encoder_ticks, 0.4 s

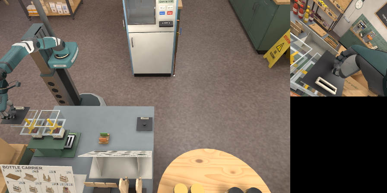R joints 91 50 37 56 2, 65 -750 1188, 2 0 -100, -4 -100 0, 18, tips 15 30 124, 24 62 126, 6 63 125. Torso joints 664. Base. Camera 906 -1352 2067, -7 64 -76, 100 4 -5
3081,2612,2472,2685,2070,18,15,30,124,24,62,126,6,63,125,664,0,0,2048

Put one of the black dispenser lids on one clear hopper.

3069,2611,2517,2644,2076,2,17,42,121,23,54,123,6,59,124,664,0,0,2048
